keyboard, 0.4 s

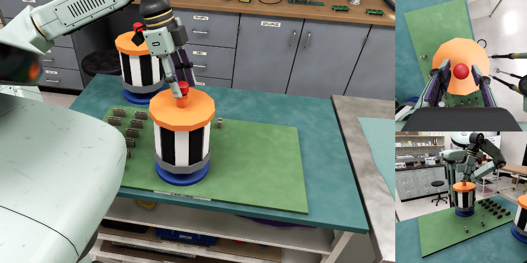R -27 399 635, 30 94 -13, -39 -1 -92, 46. Base. Camera 693, 2 65 76, 100 -3 0

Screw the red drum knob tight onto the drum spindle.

> f5 i6 q3 j15
